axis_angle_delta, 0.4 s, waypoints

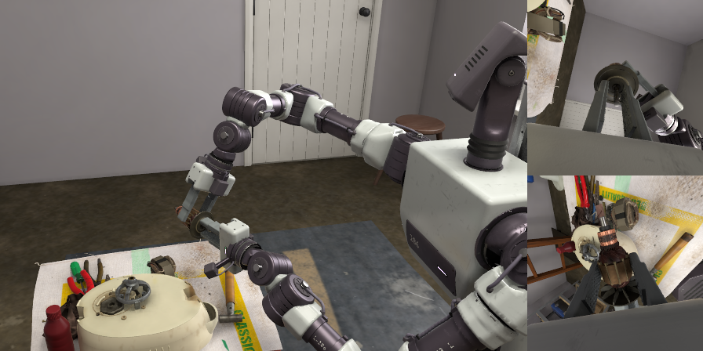R 567 -318 213, 48 12 -87, -76 -44 -48, 46. L 540 -280 216, 49 -87 0, 1 0 100, 22. Camera 657 718 828, -23 -87 -43, -97 24 2

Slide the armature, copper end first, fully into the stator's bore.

right position: 0.0 0.0 0.0; rotation: 0.30 -0.61 -0.73 0.5; gripper: 3.7
left position: 0.0 0.0 0.0; gripper: 0.0
